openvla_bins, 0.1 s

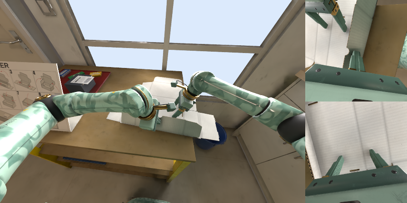R 122 43 557, -35 59 73, 20 -71 67, 79. L 23 90 461, 33 44 84, -20 90 -39, 0. Base. Camera 1250, 0 -69 -72

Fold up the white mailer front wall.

128 128 128 128 128 128 186 113 131 118 120 123 132 0 128 128 128
